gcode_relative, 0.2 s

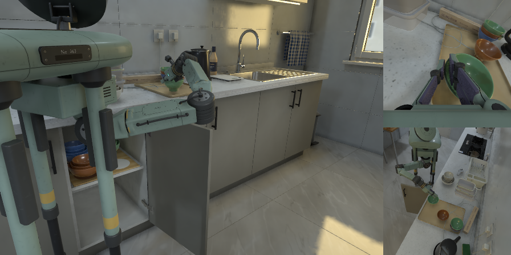R 812 76 914, 45 75 -48, 89 -36 27, 9. Base. Camera -392 -631 1150, 86 39 -34, 42 -91 2

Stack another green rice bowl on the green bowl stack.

G91 G1 X-5.5 Y-1.7 Z12.2 A-0.5 B-0.5 C1.0 S0.0
